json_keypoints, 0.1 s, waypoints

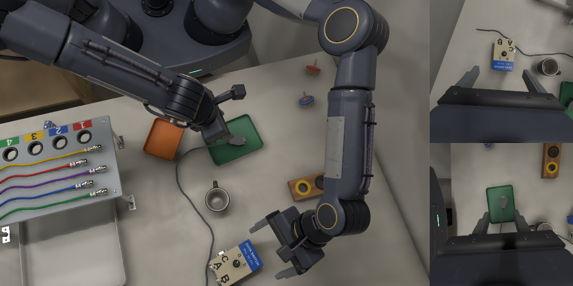R 370 90 153, -5 39 -92, 99 14 0, 52. L 673 117 130, 13 -49 -86, -96 -26 0, 98. Base. Camera 663 -10 910, -32 9 -94, 23 97 1
{"right": {"points": [376.8, 43.0, 263.3, 334.8, 85.1, 153.1, 405.9, 95.2, 153.3]}, "left": {"points": [656.8, 174.9, 233.8, 615.9, 101.1, 130.1, 729.5, 132.2, 130.0]}, "base": [0.0, 0.0, 0.000]}

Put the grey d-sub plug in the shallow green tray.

{"done": true}
